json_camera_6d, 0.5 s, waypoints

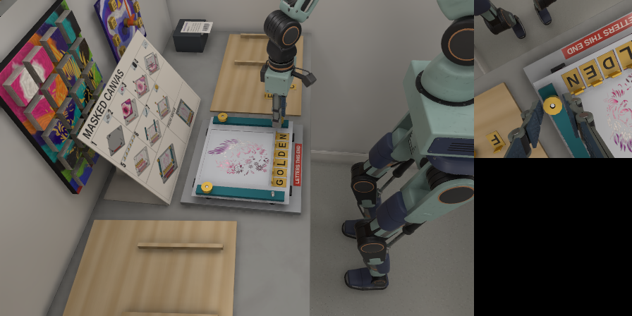R 124 -124 1008, 7 61 79, -33 76 -56, 36. Base. Camera 799, -6 -62 -78
{"arm": {"position": [0.124, -0.124, 1.008], "rotation": [0.941, 0.222, -0.257, -0.332, 0.758, -0.562], "gripper": 0.036}, "base": [0.000, 0.000, 0.000]}

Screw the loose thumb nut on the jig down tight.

{"arm": {"position": [0.123, -0.123, 1.009], "rotation": [0.898, -0.379, 0.225, 0.436, 0.690, -0.577], "gripper": 0.020}, "base": [0.000, 0.000, 0.000]}
